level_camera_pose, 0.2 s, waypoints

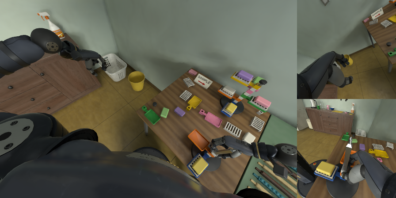R 336 554 41, -39 87 -29, -60 0 80, 19, tips 14 31 124, 24 65 125, 6 65 125, -11 43 56, -22 42 51. L -264 368 414, 0 100 0, -54 0 -84, 39, tips 15 -20 124, 24 -74 126, 6 -73 125, -10 -40 66, -21 -39 59. Base. Head 18 57. Camera 1467, 0 84 54, 100 0 0
R584639260461587471440500580019t500500500i500500500m500500500r500500500l500500500 L434592353500600500446500416039t500500500i500500500m500500500r500500500l500500500 B500500500 E500500

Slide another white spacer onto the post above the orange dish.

R584639260461587471440500580022t500499500i500502500m500501500r500499500 L434592353500600500446500416038i500501500l499500500
